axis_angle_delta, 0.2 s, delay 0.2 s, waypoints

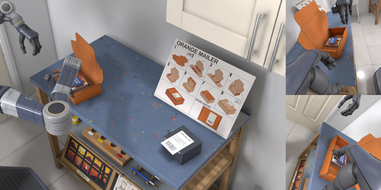R 441 -149 906, 5 -1 -100, 23 97 0, 94, tips 15 -8 124, 24 101 126, 6 101 125, -10 40 66, -21 39 59. L 450 200 914, -24 -18 -95, -51 86 -4, 41, tips 15 -19 124, 23 -75 125, 6 -75 125, -10 -40 66, -21 -39 60. Base. Camera -169 -1323 2039, 50 54 -68, 74 -67 0

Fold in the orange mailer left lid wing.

right position: 4.6 5.3 -1.2; rotation: -0.17 -0.87 0.46 4.1; gripper: 9.4; thumb: 0.0 -0.1 0.0; index: 0.0 0.0 0.0; middle: 0.0 0.0 0.0; ring: 0.0 0.0 0.0; little: 0.1 0.0 0.0
left position: 4.5 -1.0 -0.4; rotation: -0.43 0.56 0.71 17.3; gripper: 4.2; thumb: 0.0 -0.1 0.0; index: 0.0 0.0 0.0; middle: 0.0 0.1 0.0; ring: 0.0 0.0 0.0; little: 0.0 0.0 0.0
base: 0.0 0.0 0.0
